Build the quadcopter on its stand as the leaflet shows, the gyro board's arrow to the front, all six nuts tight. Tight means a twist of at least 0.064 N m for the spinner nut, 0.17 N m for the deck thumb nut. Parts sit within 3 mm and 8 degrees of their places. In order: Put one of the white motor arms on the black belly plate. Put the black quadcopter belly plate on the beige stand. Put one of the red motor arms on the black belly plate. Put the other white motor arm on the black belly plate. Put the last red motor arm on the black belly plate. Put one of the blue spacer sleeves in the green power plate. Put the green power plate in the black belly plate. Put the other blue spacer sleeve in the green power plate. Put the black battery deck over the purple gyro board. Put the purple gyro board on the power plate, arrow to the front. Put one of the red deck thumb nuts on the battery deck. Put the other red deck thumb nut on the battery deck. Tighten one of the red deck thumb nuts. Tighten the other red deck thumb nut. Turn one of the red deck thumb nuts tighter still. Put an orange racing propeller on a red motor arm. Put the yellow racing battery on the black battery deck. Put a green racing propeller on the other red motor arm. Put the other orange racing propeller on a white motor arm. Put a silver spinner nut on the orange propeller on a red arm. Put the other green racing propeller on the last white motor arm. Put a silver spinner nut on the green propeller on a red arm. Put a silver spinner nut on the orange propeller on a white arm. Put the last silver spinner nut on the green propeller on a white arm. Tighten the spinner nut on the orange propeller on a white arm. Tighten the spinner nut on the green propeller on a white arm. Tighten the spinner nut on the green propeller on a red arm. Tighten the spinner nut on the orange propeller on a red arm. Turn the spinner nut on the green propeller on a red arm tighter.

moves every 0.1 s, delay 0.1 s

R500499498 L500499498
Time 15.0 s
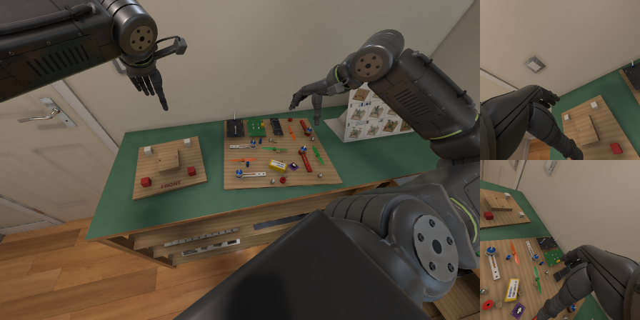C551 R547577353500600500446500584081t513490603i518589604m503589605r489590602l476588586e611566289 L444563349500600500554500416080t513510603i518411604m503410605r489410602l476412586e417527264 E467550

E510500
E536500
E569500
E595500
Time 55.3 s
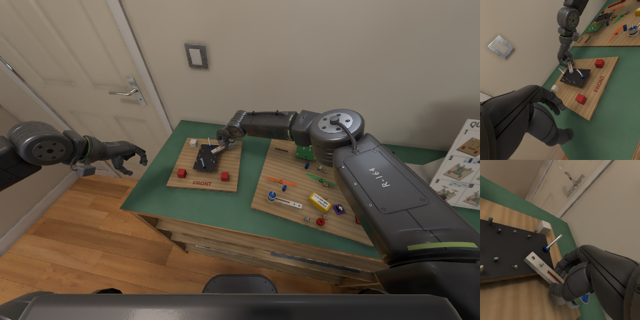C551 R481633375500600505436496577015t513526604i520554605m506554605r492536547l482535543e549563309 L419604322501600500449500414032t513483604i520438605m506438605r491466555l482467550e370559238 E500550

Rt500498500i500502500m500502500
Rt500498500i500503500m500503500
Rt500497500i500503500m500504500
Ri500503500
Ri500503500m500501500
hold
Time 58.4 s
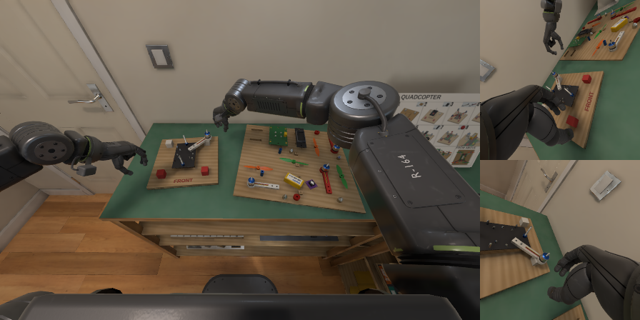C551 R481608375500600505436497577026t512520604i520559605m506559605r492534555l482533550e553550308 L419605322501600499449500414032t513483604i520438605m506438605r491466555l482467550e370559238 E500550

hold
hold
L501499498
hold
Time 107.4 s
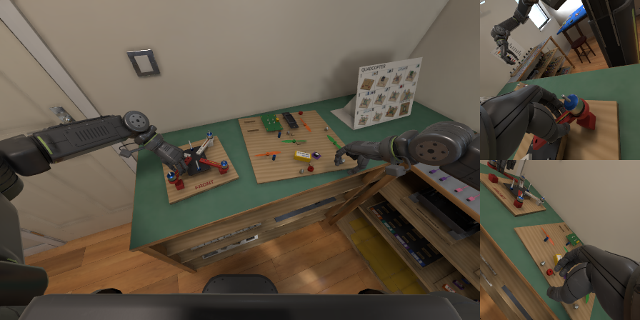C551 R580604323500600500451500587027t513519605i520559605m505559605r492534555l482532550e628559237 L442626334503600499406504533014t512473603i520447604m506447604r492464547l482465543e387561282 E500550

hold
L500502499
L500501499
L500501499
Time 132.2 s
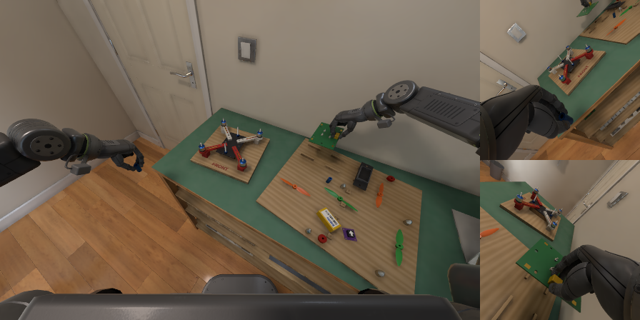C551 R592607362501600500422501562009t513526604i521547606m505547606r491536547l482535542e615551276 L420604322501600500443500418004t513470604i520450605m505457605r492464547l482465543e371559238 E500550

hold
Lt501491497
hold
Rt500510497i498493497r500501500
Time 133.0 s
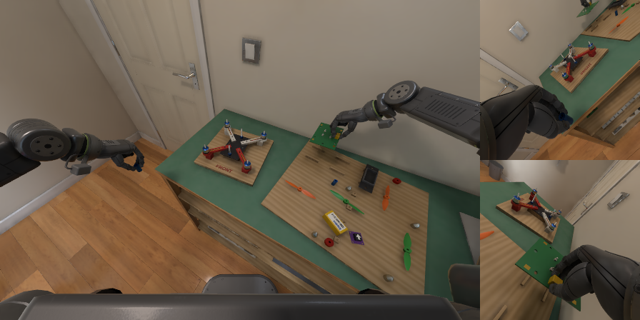C551 R591607363501600500422500562009t512525604i520546605m505547605r491536547l482535542e614551277 L419603323500600500443500418003t513470604i520450605m505457605r492464547l482465543e370559238 E500550

hold
hold
hold
hold
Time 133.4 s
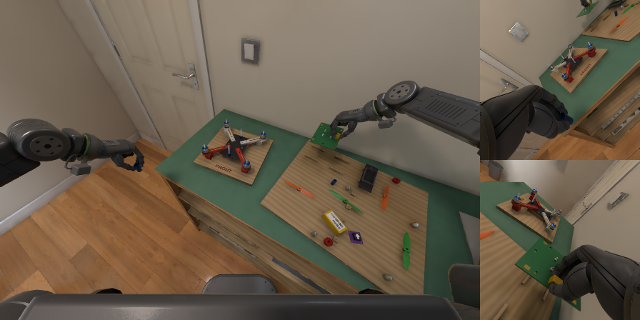C551 R591607363500600500422500562009t512525604i520546605m505547605r491536547l482535542e614551277 L419603323500600500443500418003t513470604i520450605m505457605r492464547l482465543e369559239 E500550

R490499500t502510497
R478499501500499501500
R460499503501497501500
R446499505501497501500
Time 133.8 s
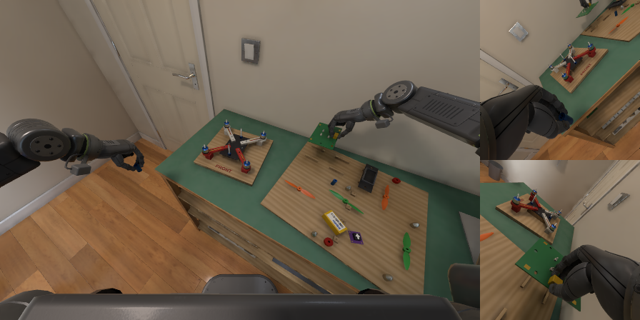C551 R586607363500600500421500562009t512525604i520546605m505547605r491536547l482535542e612551279 L419603323500600500443500418003t513470604i520450605m505457605r492464547l482465543e369559239 E500550

R436499506501496501500e483492519
R433499506501496501500
R432499506501496502500
R432499506501496502500
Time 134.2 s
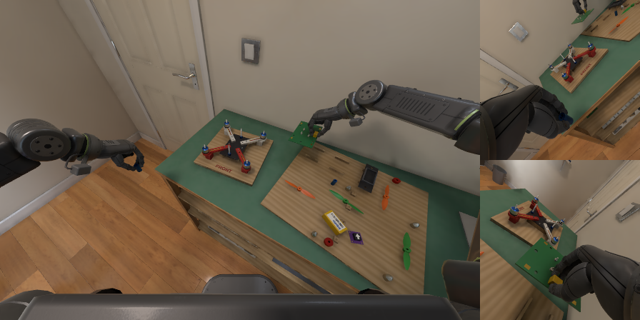C551 R565607366499600501419499558009t513525604i520546605m505547605r491536547l482535542e606549286 L419603323500600500443500418003t513470604i520450605m505457605r492464547l482465543e370559239 E500550

R432499506501496502500e470495526
R431499506501496502500e466494527
R431499506501497502500e463496527
R432499506501497502500e460499527
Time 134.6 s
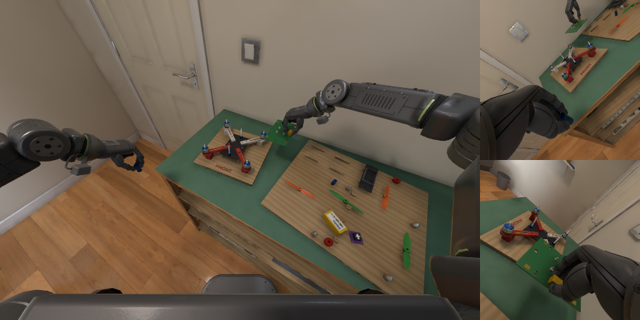C551 R541607369497600501416497554009t513525604i520546605m505547605r491536547l482535542e595547295 L419603323500600500443500418003t513470604i520450605m505457605r492464547l482465543e370559238 E500550

R432499506502496502500e458501525
R433500507502496502500e455502523
R434503506501496502500e452505522
R439507506501497502500
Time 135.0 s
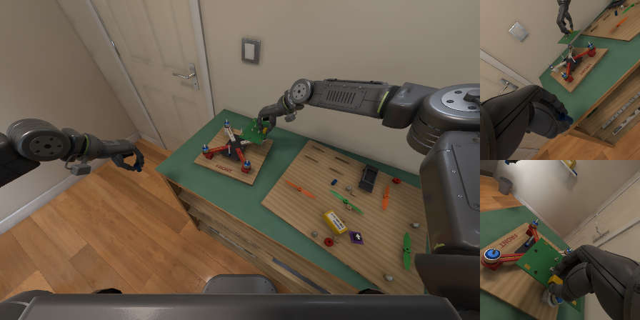C551 R517607371496600502414495550009t513525604i520546605m505547605r491536547l482535542e580547303 L419603323500600500443500418003t513470604i520450605m505457605r492464547l482465543e370559238 E500550

R454513504
R472517502
R487514500501499501500
R496509500
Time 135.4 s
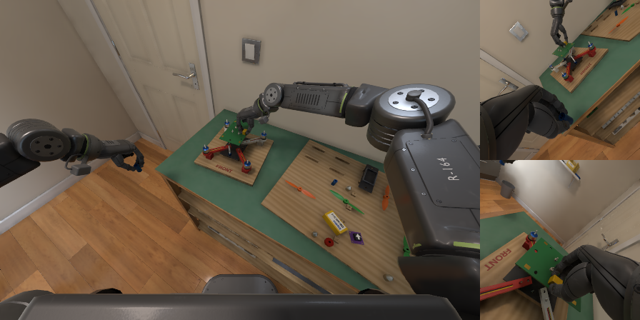C551 R502612373495600502413494548009t513525604i520546605m505547605r491536547l482535542e571551306 L419604323500600500443500418003t513470604i520450605m505457605r492464547l482465543e370559238 E500550

R501505499
R502503499501500500500
R501502499
R501502499
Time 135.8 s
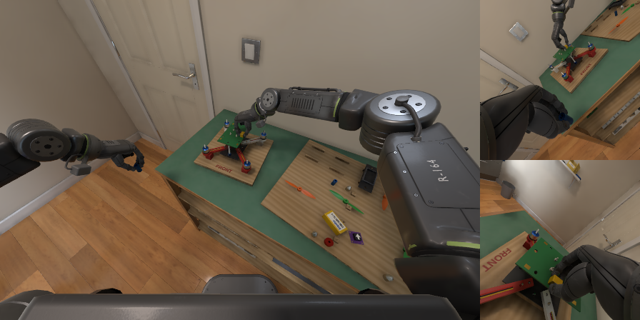C551 R501614373494600503412493548009t513525604i520546605m505547605r491536547l482535542e570552307 L419603323500600500443500418003t513470604i520450605m505457605r492464547l482465543e370559238 E500550

R501502499
R501502499
hold
R501501498
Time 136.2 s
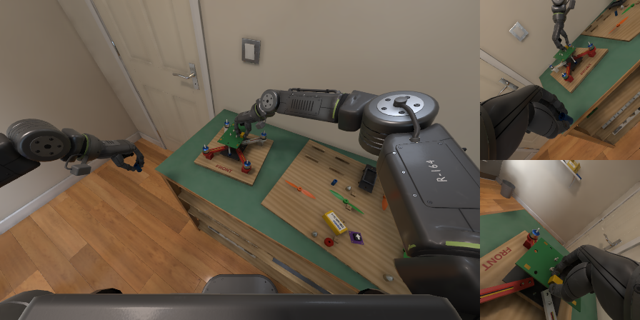C551 R501615373494600503412493548009t513525604i520546605m505547605r491536547l482535542e570553307 L419603323500600500443500418003t513470604i520450605m505457605r492464547l482465543e370559238 E500550

hold
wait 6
R502498499
Lt503492498
hold
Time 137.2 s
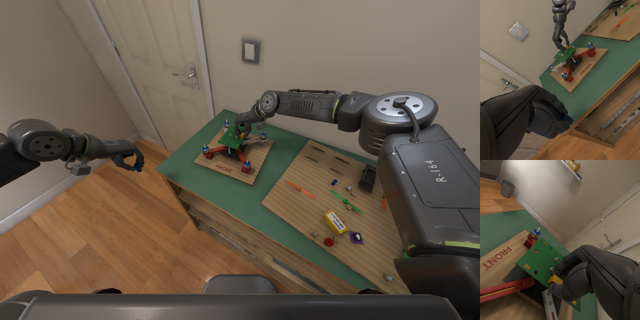C551 R501616373494600503412493548009t513525604i520546605m505547605r491536547l482535542e570553307 L419603323500600500443500418004t513470604i520450605m505457605r492464547l482465543e370559238 E500550

hold
hold
R502499498500499500500
R503500498
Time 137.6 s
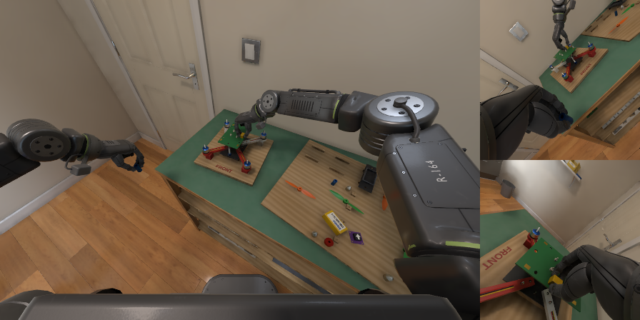C551 R501615373494600503412493548009t513525604i520546605m505547605r491536547l482535542e570553307 L419603323500600500443500418004t513470604i520450605m505457604r492464547l482465543e370559238 E500550

hold
R502501498500499501500
R501503498
R501504499 Lt501491497
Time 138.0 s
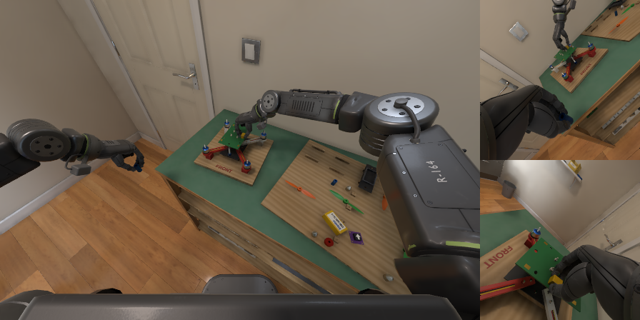C551 R502616373494600503412493546009t513525604i520546605m505547605r491536547l482535542e571554307 L419603323500600500443500418004t513470604i520450605m505457604r492464547l482465543e370559238 E500550

R501505499500500500500
R501505499
R501506498
R501506498
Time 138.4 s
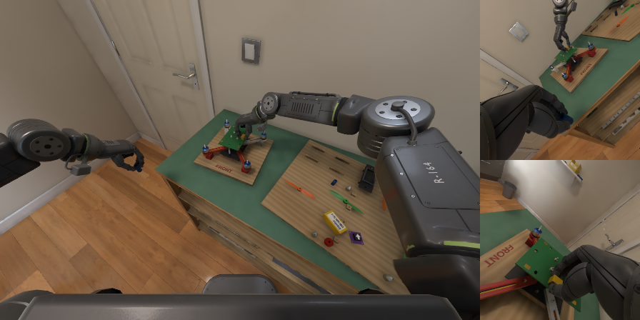C551 R502618373494600503412493546009t513525604i520546605m505547605r491536547l482535542e570556307 L419603323500600500443500418004t513470604i520450605m505457605r492464547l482465543e370559238 E500550

R501506498
R501506499
R501506499
R501505499
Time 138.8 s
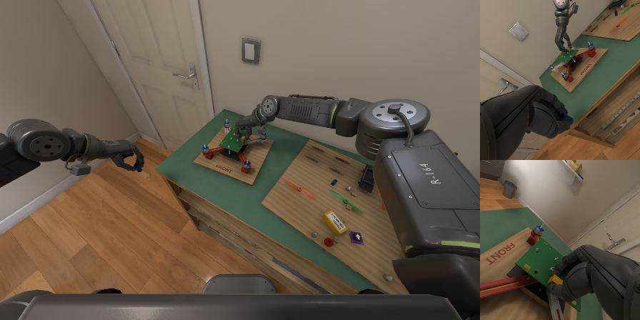C551 R502621373494600503412493546009t513525604i520546605m505547605r491536547l482535542e570557307 L419603323500600500443500418004t513470604i520450605m505457605r492464547l482465543e370559238 E500550

R501505499
R501505499
R501506498
R501506498
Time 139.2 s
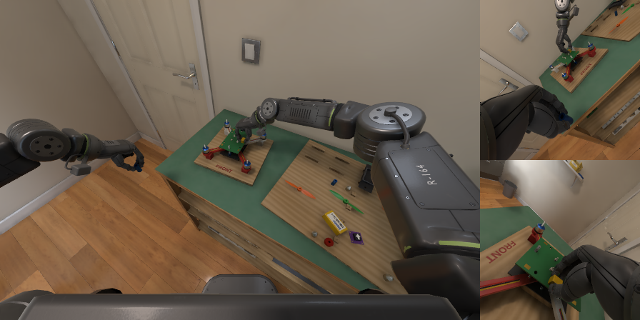C551 R502623373494600503412493546009t513525604i520546605m505547605r491536547l482535542e570559307 L419603323500600500443500418004t513470604i520450605m505457605r492464547l482465543e370559238 E500550

R501506498
R501506499e496503501
R501506499
R501505499
